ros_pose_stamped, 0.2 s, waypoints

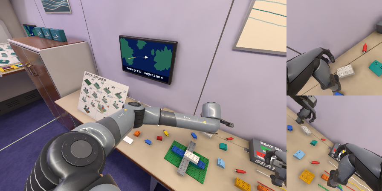R 596 -141 902, 0 0 -100, 98 18 0, 25, tips 17 18 107, 27 75 108, 6 44 74, -13 40 66. L 708 126 843, 0 0 -100, -98 -22 0, 25, tips 17 -18 108, 27 -75 109, 6 -44 74, -13 -40 66. Base. Head 45 35. Camera 113 62 1394, 58 58 -57, 71 -71 0
right_pose: {position: {x: 0.5960, y: -0.1409, z: 0.9019}, orientation: {x: 0.642, y: 0.767, z: -0.002, w: 0.001}}
right_gripper: {position: 0.0253}
right_thumb: {thumb_x: 0.0173, thumb_y: 0.0176, thumb_z: 0.1072}
right_index: {index_x: 0.0265, index_y: 0.0748, index_z: 0.1084}
right_middle: {middle_x: 0.0056, middle_y: 0.0439, middle_z: 0.0744}
right_ring: {ring_x: -0.0131, ring_y: 0.0402, ring_z: 0.0664}
left_pose: {position: {x: 0.7081, y: 0.1264, z: 0.8434}, orientation: {x: -0.780, y: 0.626, z: 0.000, w: 0.000}}
left_gripper: {position: 0.0254}
left_thumb: {thumb_x: 0.0168, thumb_y: -0.0176, thumb_z: 0.1078}
left_index: {index_x: 0.0265, index_y: -0.0751, index_z: 0.1094}
left_middle: {middle_x: 0.0056, middle_y: -0.0438, middle_z: 0.0745}
left_ring: {ring_x: -0.0131, ring_y: -0.0403, ring_z: 0.0663}
base: {forward: 0.0000, left: 0.0000, turn_left: 0.000}
head: {pan: 0.785, tilt: 0.611}

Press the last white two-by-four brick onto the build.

right_pose: {position: {x: 0.5957, y: -0.1406, z: 0.9017}, orientation: {x: 0.642, y: 0.767, z: -0.002, w: 0.001}}
right_gripper: {position: 0.0251}
right_thumb: {thumb_x: 0.0170, thumb_y: 0.0176, thumb_z: 0.1072}
right_index: {index_x: 0.0270, index_y: 0.0748, index_z: 0.1084}
right_middle: {middle_x: 0.0056, middle_y: 0.0439, middle_z: 0.0745}
right_ring: {ring_x: -0.0133, ring_y: 0.0401, ring_z: 0.0656}
left_pose: {position: {x: 0.7105, y: 0.1271, z: 0.8432}, orientation: {x: -0.780, y: 0.626, z: -0.003, w: 0.002}}
left_gripper: {position: 0.0255}
left_thumb: {thumb_x: 0.0169, thumb_y: -0.0175, thumb_z: 0.1078}
left_middle: {middle_x: 0.0056, middle_y: -0.0438, middle_z: 0.0746}
left_ring: {ring_x: -0.0134, ring_y: -0.0405, ring_z: 0.0656}
base: {forward: 0.0001, left: 0.0000, turn_left: -0.001}
